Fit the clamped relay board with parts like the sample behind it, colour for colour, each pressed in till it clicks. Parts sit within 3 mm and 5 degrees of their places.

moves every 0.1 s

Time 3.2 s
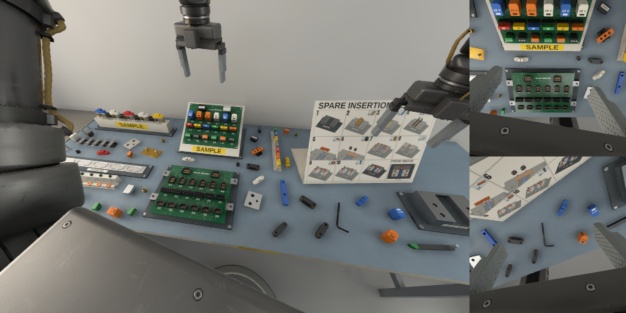C547 R605565329500600500594500465110e614489267 L476548380500600500594500465110e440482327 E521548

hold
R500498500 L500498500
R500495500e500495500 L500495500e500495500
R500489500e500489500 L500489500e499489500
R500483499e501483500 L500484499e499483501
R500479499e500479500 L500479499e500479500
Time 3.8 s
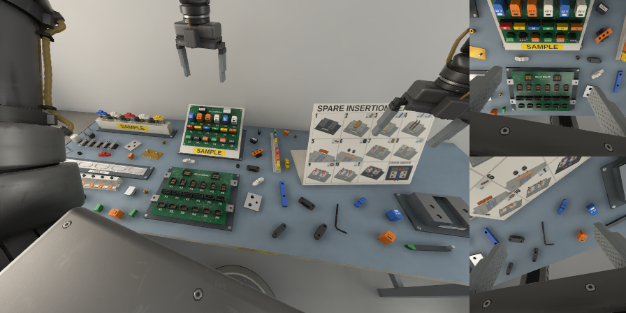C547 R605565329500600500594500465110e614489267 L476547380500600500594500465110e440482327 E521548

R500474500e499476500 L500474499e502476499
R500471500e498474500 L500471500e503474498
R500472500e498474500 L500472500e503474498
R500475499e499476500 L500475500e501476499
R500477500e500477500 L500476500e501477500
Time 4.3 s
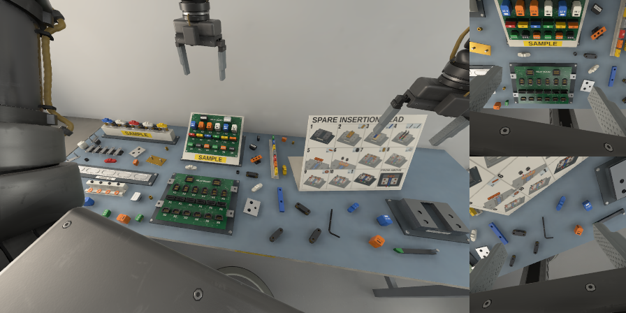C547 R605563329500600500594500465110e613489267 L476546380500600500594500465110e441481326 E521548

R500476500e500477500 L500476500e500477500
R500478500e500477500 L500478500e499478501
R500478500e500477500 L500478500e500478500
R500478500e500478500 L500478500e500478500
R500476500e500477500 L500476500e501477500
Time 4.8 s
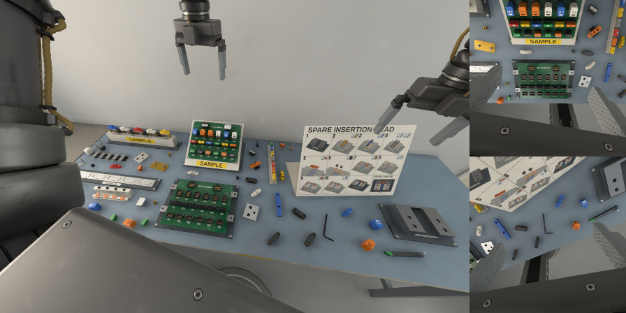C547 R606563329500600500594500465110e613488267 L476546380500600500594500465110e441481326 E521548

R500478499e501477500 L500477500e499477500
R500477499e501477500 L500477500e499477500
R500477500e500477500 L500477500e499477500
R499476500e500477500 L500477500e500477500
R499478500e500477500 L500478500e499477500
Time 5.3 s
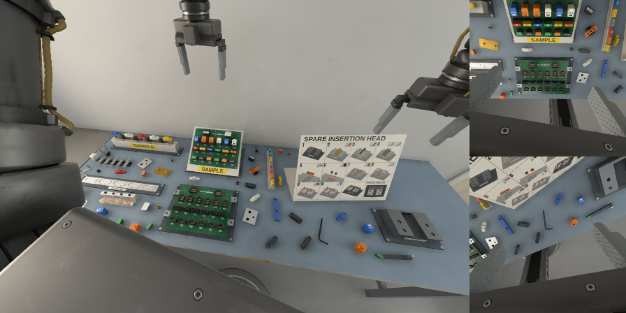C547 R605563329500600500594500465110e613489267 L476546380500600500594500465110e441481326 E521548

R500477500e500477500 L499477499e499477500
R500477500e500477500 L500477499e499477500
R500477500e500477500 L500477500e500477500
R500477499e500477500 L500476500e501477500
R500478500e501478500 L500478500e500478500
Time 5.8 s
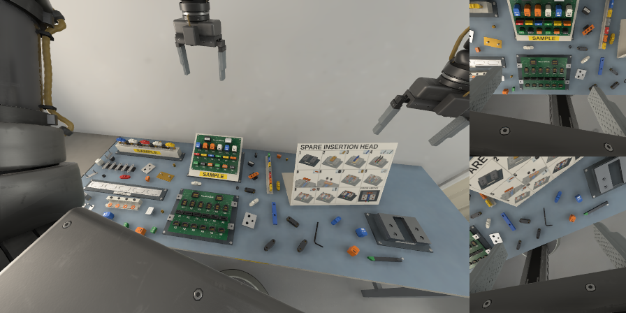C547 R605564329500600500594500465110e613489267 L476546380500600500594500465110e441481326 E521548

R500481500e502479500 L500481500e497479502
R500487500e503484501 L500487500e495483503
R500493500e502490500 L500493500e497490502
hold
hold
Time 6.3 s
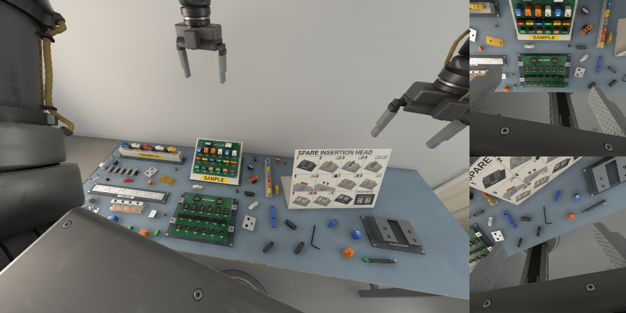C547 R605566329500600500594500465110e614490267 L476548380500600500594500465110e440482327 E521548

hold
hold
hold
E490502
E466507
E439513
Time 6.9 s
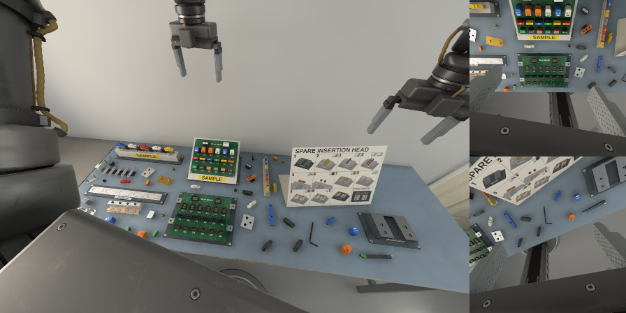C548 R601565334500600500595500469110e613489272 L470548379500600500595500469110e436482325 E518548

E423516
E429514
hold
hold
hold
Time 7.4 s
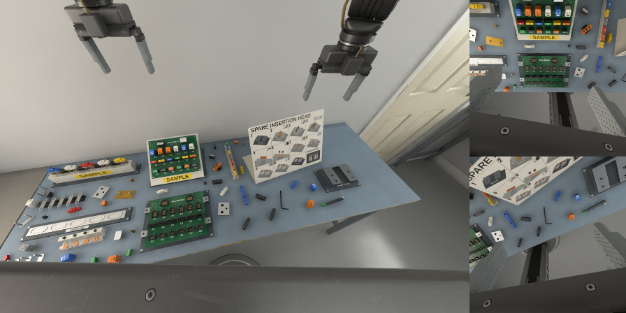C551 R567564361500600500600500498110e596488304 L428547364500600500600500499110e412481303 E501552

hold
hold
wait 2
R500506499500501500460 L498506499500500500460
R500513500500501500460 L495514498500500500460e489501497
R499527500500502500460 L491529497500501500460e478507498
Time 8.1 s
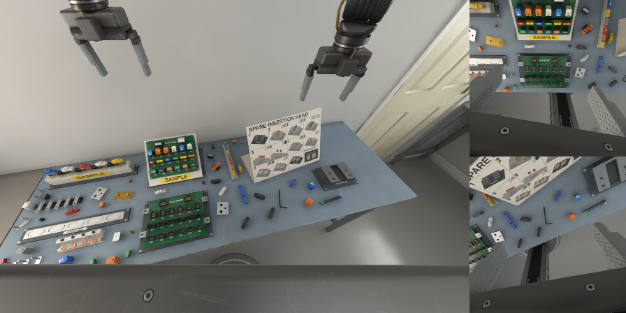C551 R565566361500600500600500499110e596489307 L426548363500600500600500500108e409481301 E500552

R498538501500503500460 L487541496500501500460
R499552501500505500460 L483555495500501500460
R498558502500505500467 L481562495500501500472
R498556502500504500500 L480566494
R499547501500504500500e509534516 L481566493500501499500
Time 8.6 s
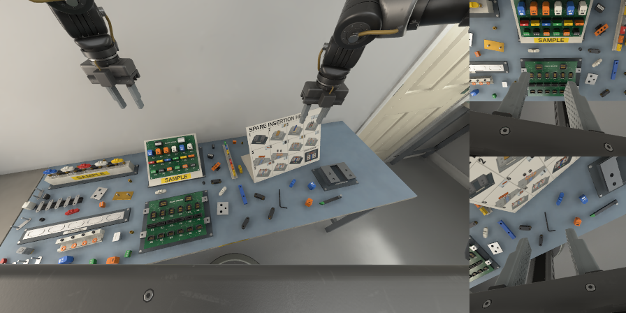C551 R565590362500600500600500493046e601503314 L418575360499600500600501498044e393493304 E500552

R500534500 L481566492500501499500e464546510
R500522499501502500500 L480566491500502500500e466549509
R499510500 L480566492e469552508
R499503500 L479566493501501500500e474550506
L480566493501501500500e476552504
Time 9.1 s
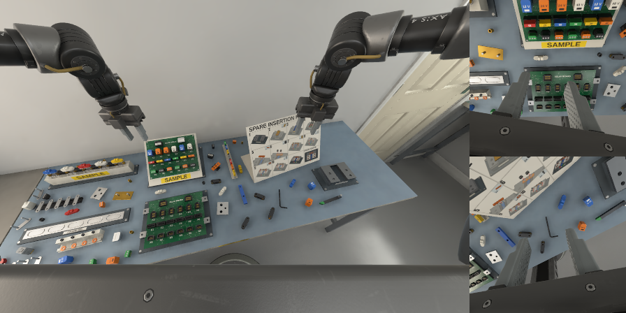C551 R564600362500600500599500489046e603511318 L410604357500600500600500496044e377516309 E500552

L481565493e480548502
L483560493500502500500e484547501
L485551494e486540498
L488538495
L492525497
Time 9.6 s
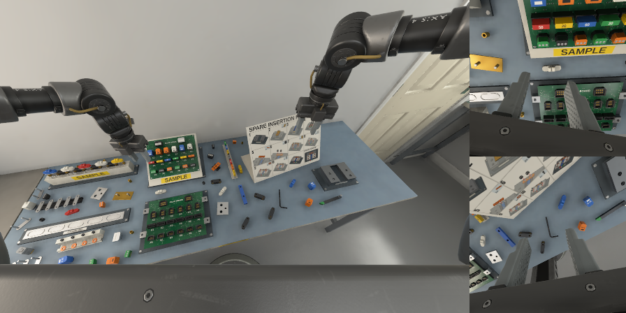C551 R564600362500600500599500489046e603511318 L400635354500600500600500494044e370537309 E500552

L497512498
hold
hold
L500499500
hold
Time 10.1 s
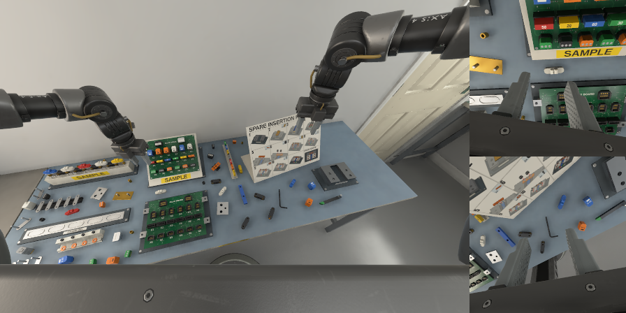C551 R564600362500600500599500489046e603511318 L400638354500600500600500494044e370539309 E500552

B501500503
B506500514
B512500530
L498501501 B518501545
R496501503 B523501557
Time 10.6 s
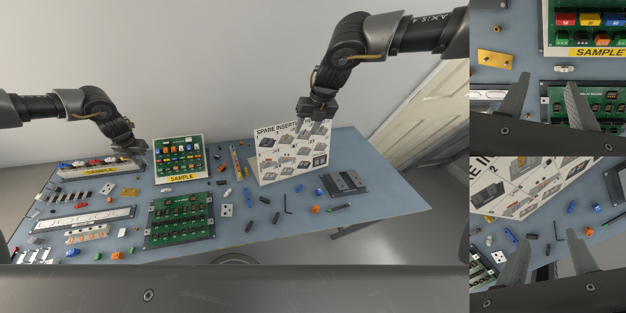C551 R564600363500600501599500489046e602511319 L399637354500600500600500494044e369539310 E500552

B527502565
L498501500 B530502570
R499499500 B531502573
B530502571
B527502566
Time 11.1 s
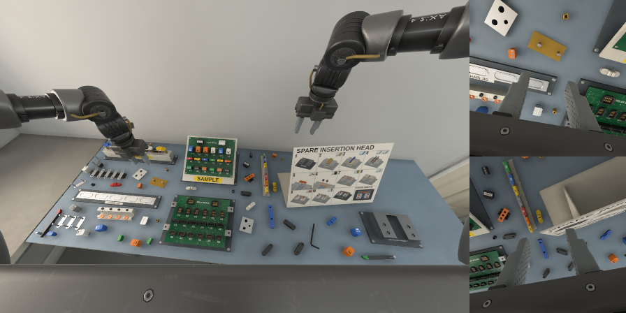C551 R564600362500600500599500489046e603511318 L399638353500600500600500494044e369539308 E500552

B524501559
B519501547
L501499499 B514501533
R503499497 B508500518
L503498499
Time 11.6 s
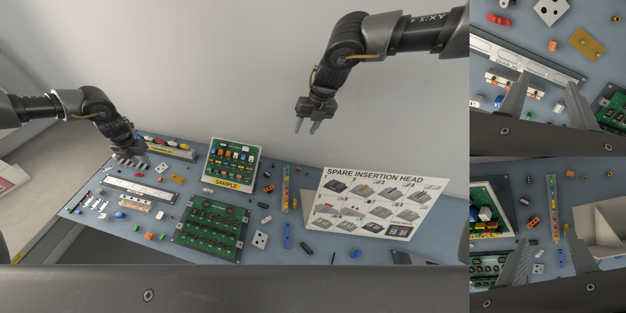C551 R564600362501600500599499489046e603510318 L399638353500600500600500494044e370539308 E500552

R504500497
hold
L500500500
hold
hold
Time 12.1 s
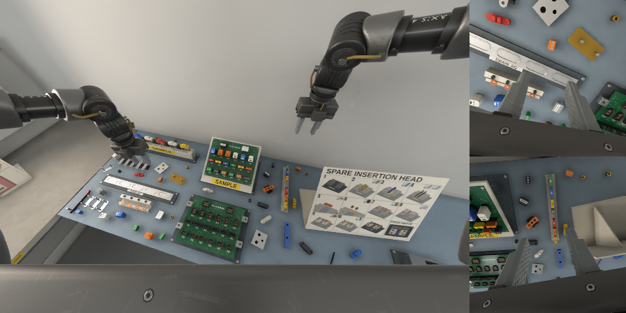C551 R564600362500600500599500489046e603511318 L399638354500600500600500494044e370539309 E500552

hold
hold
hold
R500507499
R500516500500501500500
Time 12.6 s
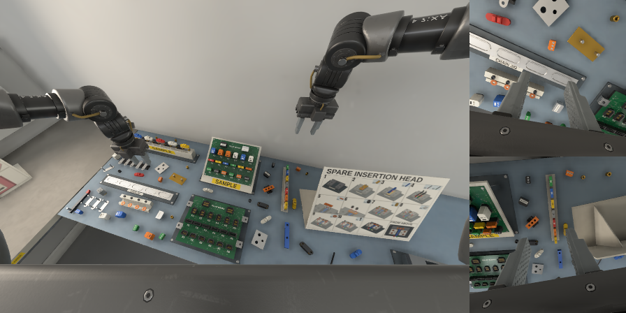C551 R564601362500600501599500489046e603511318 L399638354500600500600500494044e370539309 E500552

R500532500500502500500
R501545500500503500500e506536512
R502559500500504500500
R503567500500504500500e505556514
R502571499500504500500
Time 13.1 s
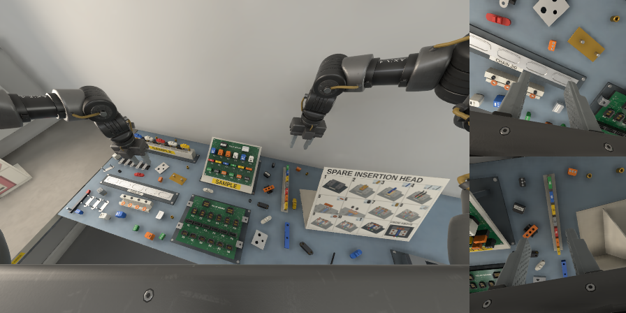C551 R565624362501600500599499484046e605529324 L399638354500600500600500494044e370539309 E500552

R501571499500505501500
R501564499501505501500e499552505
R501555499501504500500e499547502
R501541499e497534502
R500528499500501500500
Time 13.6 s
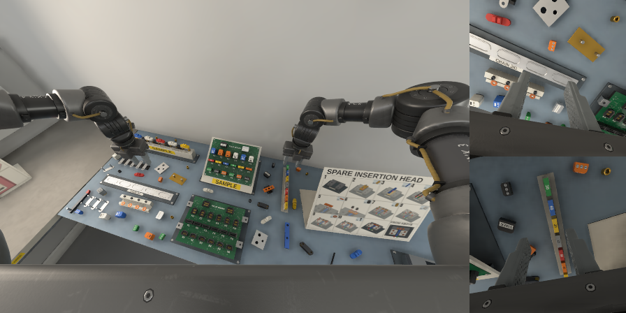C551 R566653361500600500597500478046e604552326 L399638354500600500600500494044e370539309 E500552

R500512501
hold
hold
hold
hold
hold
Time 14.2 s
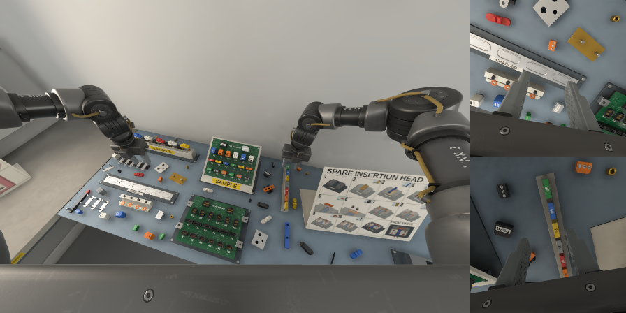C551 R566656362500600500597500477046e604554327 L399638354500600500600500494044e370539309 E500552

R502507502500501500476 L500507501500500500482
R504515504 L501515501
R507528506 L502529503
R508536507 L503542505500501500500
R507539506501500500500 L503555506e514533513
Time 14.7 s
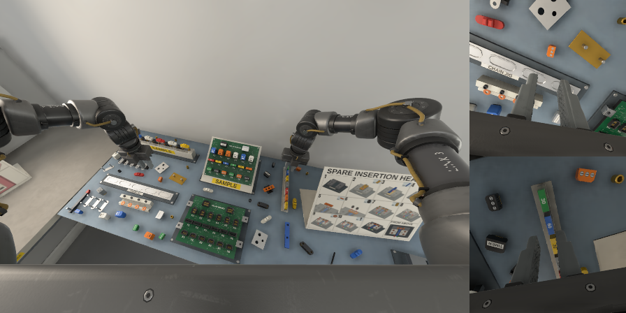C551 R568667364500600500597500476022e602561327 L400650355500600500600500493026e372545312 E500552

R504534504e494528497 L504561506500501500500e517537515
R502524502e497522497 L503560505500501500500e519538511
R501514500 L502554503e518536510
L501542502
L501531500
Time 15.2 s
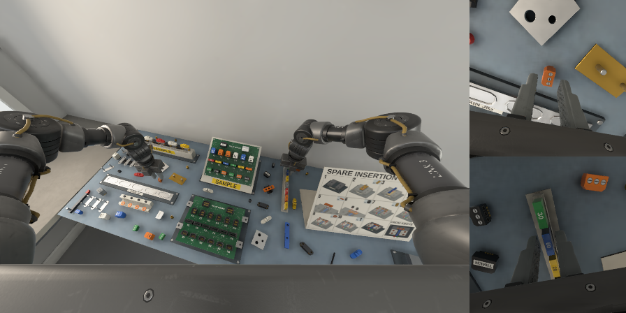C551 R569677365500600500597500477022e599570326 L401676357500600499600500492026e381563317 E500552

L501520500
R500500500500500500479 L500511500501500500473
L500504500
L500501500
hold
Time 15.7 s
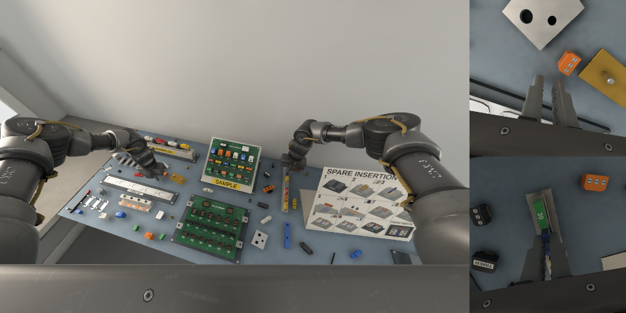C551 R569677365500600500597500477008e599570326 L401681357500600500600500492005e382567317 E500552

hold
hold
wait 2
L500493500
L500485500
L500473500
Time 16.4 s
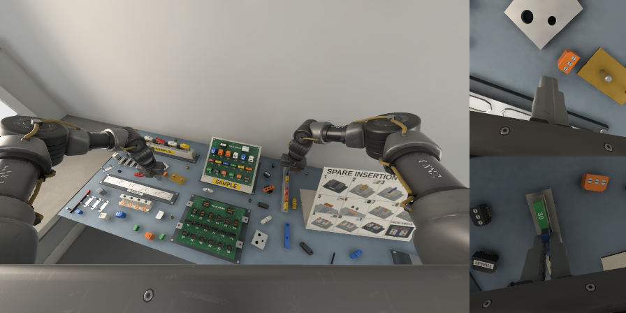C551 R569677365500600500597500477008e599570326 L401678357500600500600500492000e381566317 E500552

L501464500500500500535
L500457500
L500459500
L500467499
L500477500
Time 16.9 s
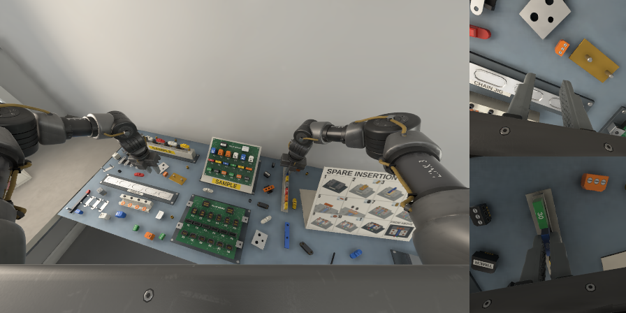C551 R569677365500600501597500477008e599570326 L402660357500600500600500492035e376554315 E500552

L500488500
hold
L500499500
hold
hold
R500494500 L502500502500505500510
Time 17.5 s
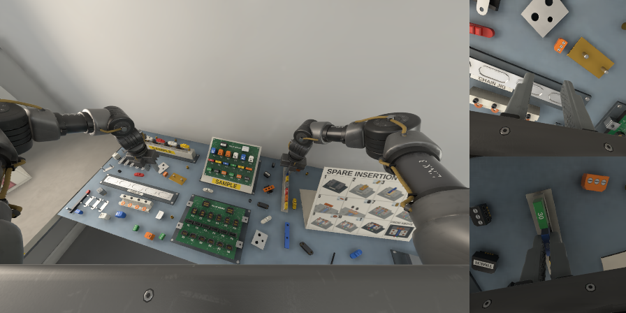C551 R569677365500600500597500477008e599570326 L402657357500600500600500492035e375552314 E500552

R500486500 L504500505500511500500
R499474500 L505500508500517500500
R498464498499499500500 L506500509500519500500
R491454496500495500500 L506500509500519500500
R482450492500490500500e504464502 L505499507500515500500
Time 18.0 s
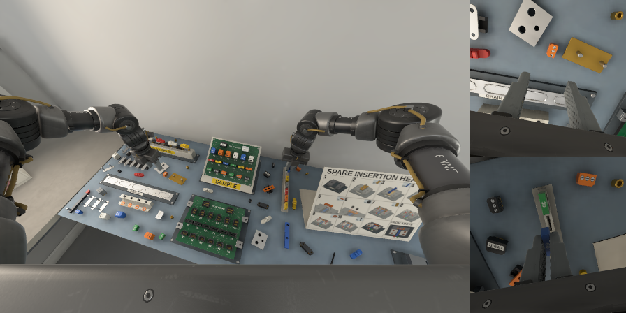C551 R568666365500600501597500478008e603562326 L404657360500600500596500470045e379552317 E500552

R471451487499484500500 L502500503500509500500
R461454485499479500500 L500500501
R453460483499476500500
R447466483500474500500
R443476484499473500500e462480513
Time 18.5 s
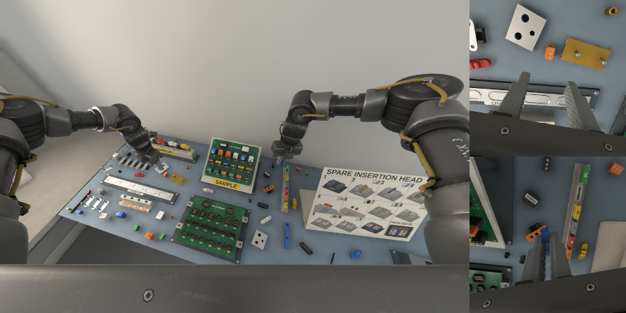C551 R549643357500600501599500513008e597548330 L404658362500600500592500460045e380552318 E500552

R440485486499472500500
R436493489499472500500
R433498491500472500500
R431499494500472500500
R432500497501473500500e434497502
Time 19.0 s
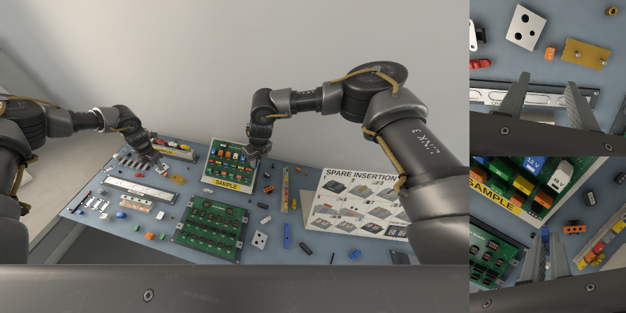C551 R521640352500600500585500553008e570545335 L404659362500600500592500460045e380553318 E500552

R440500500501476501500e441496498
R450500502500480501500
R465499502500486501500
R478499502500491500500
R490500501
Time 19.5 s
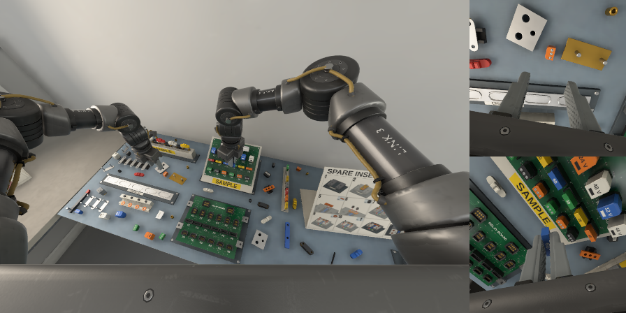C551 R496638353500600500561500579008e548543333 L405657362500600500592500460045e380551318 E500552

hold
hold
hold
R500500500500499500500 L501505501500500500479
L502512503e507507505
L502523506e512513507
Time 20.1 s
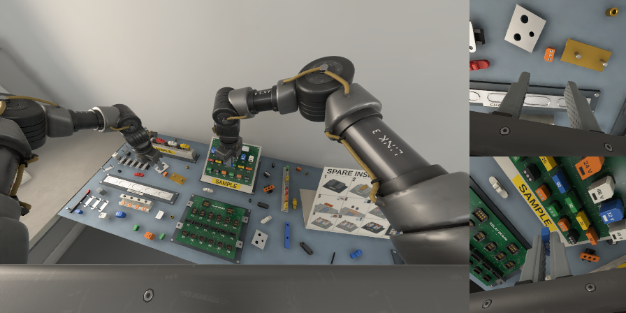C551 R494638353500600500559500580008e546543333 L405659362500600500592500460042e381553319 E500552

L502531508
L502539507
L503539506e513536502
L502534503e510531499
L500525500e508522500
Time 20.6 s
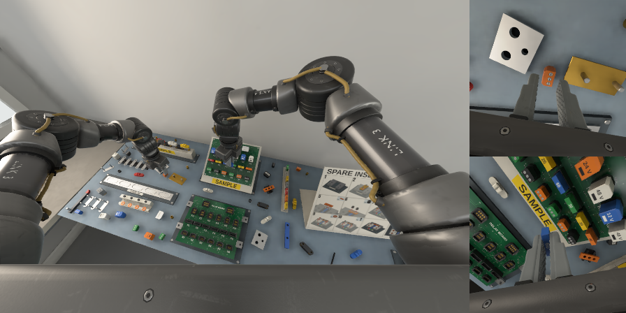C551 R494638353500600500559500580008e546543333 L406674365500600499592500460024e388567321 E500552

L500515500
L500508500
L501504500
hold
hold
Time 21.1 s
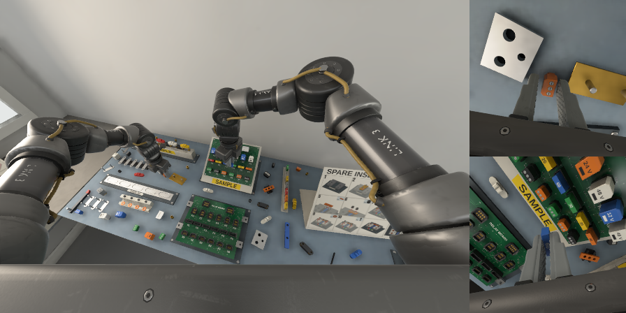C551 R494638353500600500559500580008e546543333 L406681365500600500592500460024e390570321 E500552

L500499500500500500476
hold
hold
hold
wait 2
R502503495 L500494500
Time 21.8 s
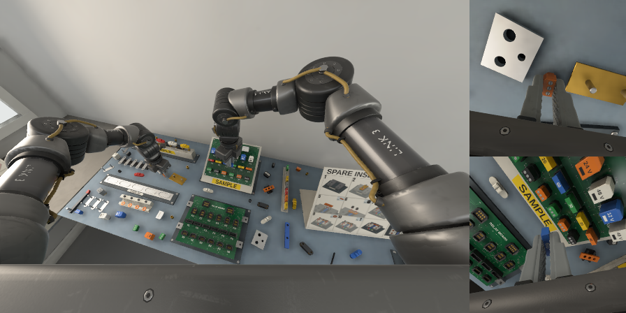C551 R494638353500600500559500580008e546543333 L406681365500600500592500460013e390570321 E500552

R503507489 L500486500
R506513480 L501472500
R509519472 L502462498500501500500
R512526462 L507456496500506500500
R514530455 L516457492500513499500e491467500
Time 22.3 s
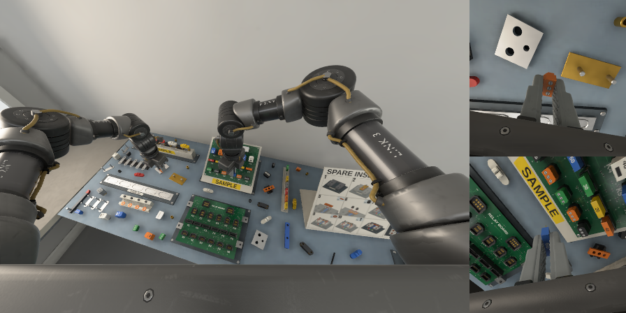C551 R497644344500600500559500580008e551548334 L406669365500600500591500459013e385561320 E500552

R513529456500501500500e510522501 L530466487500524500500
R512525462e507519500 L543477481499534500500
R509518473e505512500 L555489476499543500500
R506512483 L560497474499548500500
R503506491 L564500472500552500500e530502516
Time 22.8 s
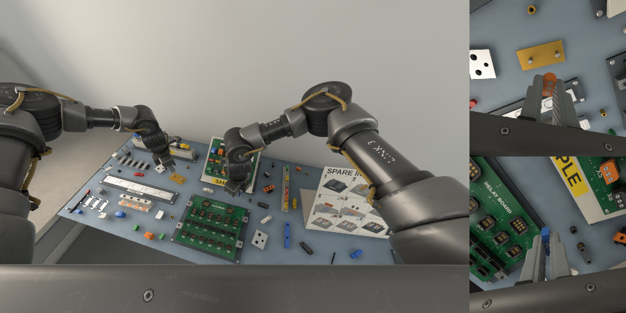C551 R502656326500600500560500580008e554556335 L428656356500600500552500415013e390550324 E500552

L565500472500552500500e535504516
L565500472500552500500e542501517
L564500472500551500500e549499518
L558500475499547500500e549498515
L550500478499540499500e544497512
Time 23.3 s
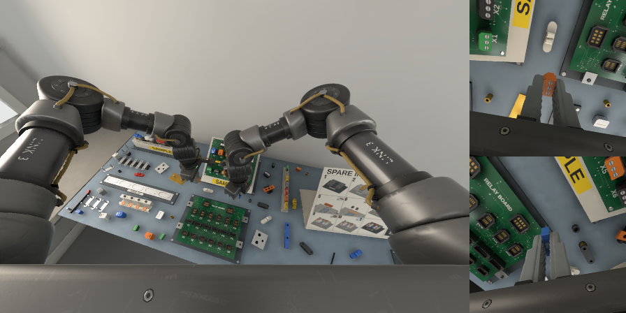C551 R503657325500600500560500580008e554557334 L456657344500600500476500403013e411551332 E500552

L537499484500530499500e532499507
L524500489500520499500e521501504
L512500494500510500500e513500502
hold
hold
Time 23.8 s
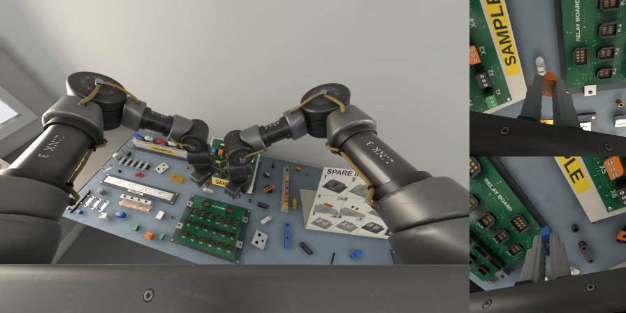C551 R503657325500600500560500580008e554557334 L470657337500600499441499420013e421551334 E500552

L500500500500500500500
hold
B498500504
B493500516
B487500533
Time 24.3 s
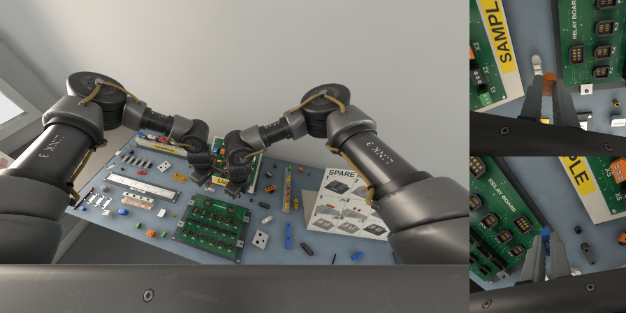C551 R502658325500600500560500580008e555557333 L469657337500600499441499420013e422551335 E500552

R498499498 L498499498 B480499549
R496499497 L496499497 B475499559
B472498565
R499499498 B472498567
L501499499 B474498563
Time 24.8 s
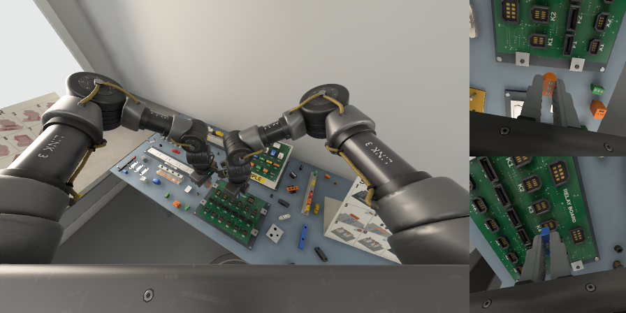C551 R503657325500600500560500580008e557557335 L469657338500600500441500420013e424551338 E500552

B477499553
B482499542
R502500501 L502500501 B489500527
B496500513
R503501502 L503501502
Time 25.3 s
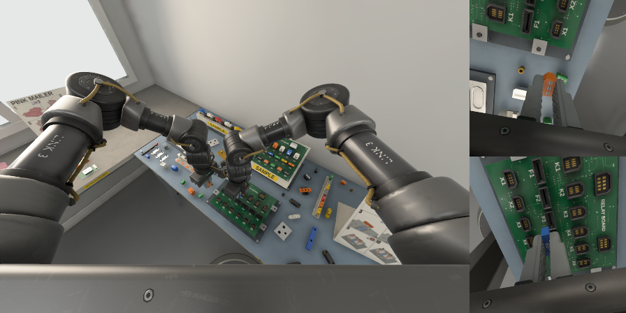C551 R503657326500600500560500580008e554557335 L470657338500600500441500420013e421551335 E500552

hold
hold
hold
hold
hold
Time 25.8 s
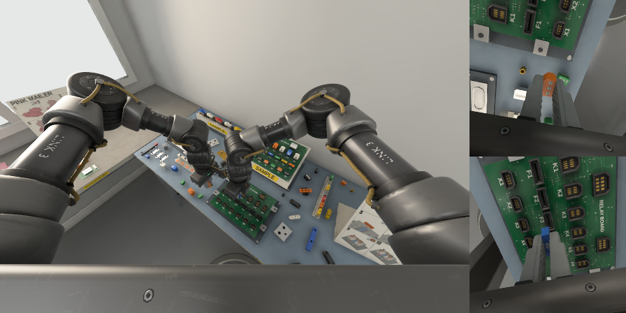C551 R503657325500600500560500580008e554557335 L470657338500600500441500420013e421551335 E500552

L500500501
hold
hold
hold
R500503499
